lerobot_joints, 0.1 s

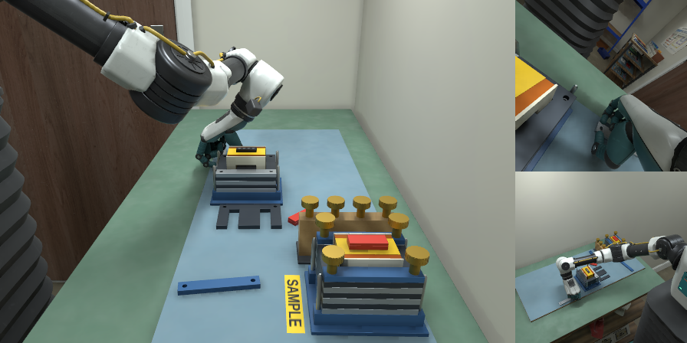R joints 10 50 74 85 -96 -101, 342 -465 9, 0 0 -100, -1 100 0, 6, tips 17 31 107, 19 61 108, 6 44 66, -10 41 58, -21 40 53. Torso joints 385. Base. Camera -531 -590 398, 91 4 -41, 4 -100 -1
{"j1.pos": 9.9, "j2.pos": 49.5, "j3.pos": 74.5, "j4.pos": 84.7, "j5.pos": -96.3, "j6.pos": -100.9, "grip.pos": 6, "thumb_x.pos": 17.5, "thumb_y.pos": 31.4, "thumb_z.pos": 106.9, "index_x.pos": 18.6, "index_y.pos": 60.5, "index_z.pos": 108.3, "middle_x.pos": 6.2, "middle_y.pos": 43.8, "middle_z.pos": 65.6, "ring_x.pos": -9.7, "ring_y.pos": 40.5, "ring_z.pos": 58.3, "little_x.pos": -21.2, "little_y.pos": 39.6, "little_z.pos": 53.0, "t1.pos": 385.2, "forward.pos": 0.0, "left.pos": 0.0, "turn_left.pos": 0.0}

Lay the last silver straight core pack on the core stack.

{"j1.pos": 10.0, "j2.pos": 49.5, "j3.pos": 74.4, "j4.pos": 84.7, "j5.pos": -96.4, "j6.pos": -100.9, "grip.pos": 0, "thumb_x.pos": 20.0, "thumb_y.pos": 51.8, "thumb_z.pos": 95.1, "index_x.pos": 21.7, "index_y.pos": 41.4, "index_z.pos": 96.3, "middle_x.pos": 6.3, "middle_y.pos": 43.7, "middle_z.pos": 63.2, "ring_x.pos": -9.8, "ring_y.pos": 41.2, "ring_z.pos": 57.3, "little_x.pos": -21.2, "little_y.pos": 40.5, "little_z.pos": 51.3, "t1.pos": 385.1, "forward.pos": -0.1, "left.pos": 0.0, "turn_left.pos": 0.0}
